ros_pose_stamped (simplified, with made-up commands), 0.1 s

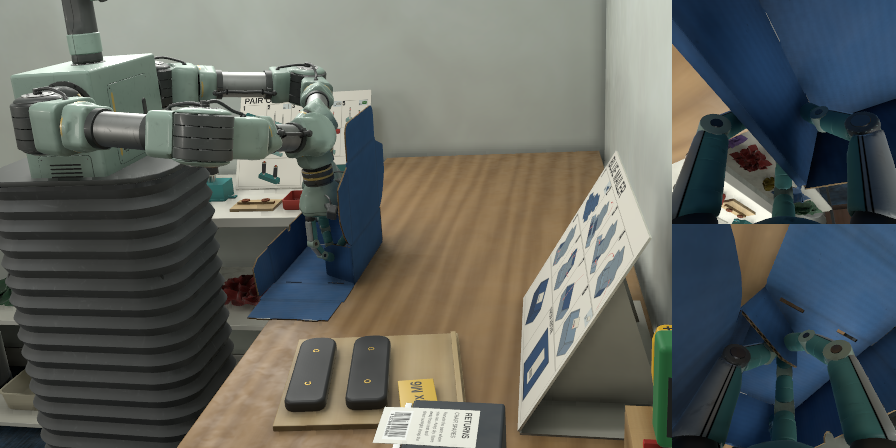R 513 -47 53, 7 6 -100, -100 7 -6, 0, tips 0 -5 145, 10 2 144, -5 3 146. L 448 167 41, 0 10 -99, 0 -99 -10, 30, tips 0 27 146, 18 -11 144, -18 -12 144. Base. Camera 920 -1463 583, -26 92 -30, 97 24 -9
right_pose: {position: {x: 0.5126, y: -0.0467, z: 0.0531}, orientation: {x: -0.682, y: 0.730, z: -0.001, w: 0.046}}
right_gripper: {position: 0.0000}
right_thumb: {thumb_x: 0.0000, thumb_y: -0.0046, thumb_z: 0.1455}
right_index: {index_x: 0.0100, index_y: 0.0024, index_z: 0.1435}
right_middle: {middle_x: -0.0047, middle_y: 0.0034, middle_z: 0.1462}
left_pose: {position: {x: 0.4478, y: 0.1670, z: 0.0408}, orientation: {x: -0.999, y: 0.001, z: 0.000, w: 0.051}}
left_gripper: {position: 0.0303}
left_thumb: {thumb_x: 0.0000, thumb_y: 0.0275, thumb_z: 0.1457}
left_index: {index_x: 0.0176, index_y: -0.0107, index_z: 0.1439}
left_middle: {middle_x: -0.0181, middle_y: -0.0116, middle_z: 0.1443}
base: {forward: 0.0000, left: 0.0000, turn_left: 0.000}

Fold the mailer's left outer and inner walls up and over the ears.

right_pose: {position: {x: 0.5113, y: -0.0461, z: 0.0473}, orientation: {x: -0.683, y: 0.729, z: 0.007, w: 0.043}}
right_gripper: {position: 0.0357}
right_thumb: {thumb_x: 0.0000, thumb_y: 0.0212, thumb_z: 0.1266}
right_index: {index_x: -0.0214, index_y: -0.0117, index_z: 0.1183}
right_middle: {middle_x: 0.0273, middle_y: -0.0164, middle_z: 0.1143}
left_pose: {position: {x: 0.4479, y: 0.1673, z: 0.0423}, orientation: {x: -0.999, y: 0.002, z: 0.000, w: 0.051}}
left_gripper: {position: 0.0118}
left_thumb: {thumb_x: 0.0000, thumb_y: 0.0184, thumb_z: 0.1432}
left_index: {index_x: 0.0110, index_y: -0.0062, index_z: 0.1419}
left_middle: {middle_x: -0.0117, middle_y: -0.0060, middle_z: 0.1418}
base: {forward: 0.0000, left: -0.0001, turn_left: 0.000}
